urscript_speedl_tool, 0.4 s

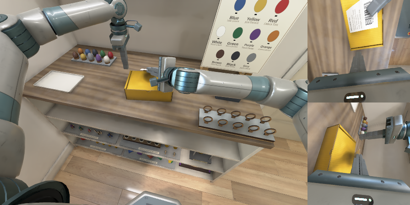R -18 375 538, -47 40 79, 4 -88 47, 0. L -144 399 605, 0 100 0, -8 0 -100, 0. Base. Head 13 48. Camera 527, 0 75 66, 100 0 0

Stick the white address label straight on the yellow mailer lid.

speedl(in_tool([-0.006, -0.023, 0.003, 0.01, -0.01, 0.00]), a=5) # right
rq_move(249) # right
speedl(in_tool([0.000, 0.000, 0.000, 0.00, 0.00, 0.00]), a=5) # left
rq_move(255) # left
set_base([0.000, 0.000, 0.000])
set_head([0.00, 0.00])
